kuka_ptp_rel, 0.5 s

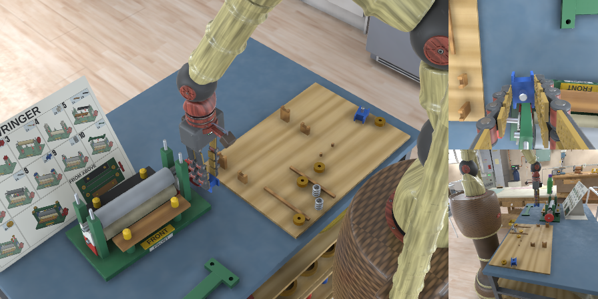R joints -18 15 40 96 -1 30 17, 509 157 1035, -1 -2 -100, -5 100 -2, 29. Torso joints 413. Base. Camera -245 782 2110, 52 -47 -71, -70 -71 -4

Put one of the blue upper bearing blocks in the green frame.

PTP_REL {A1 -8.16, A2 7.42, A3 -7.28, A4 -12.50, A5 0.16, A6 12.28, A7 11.63}
GRIP(19.3)
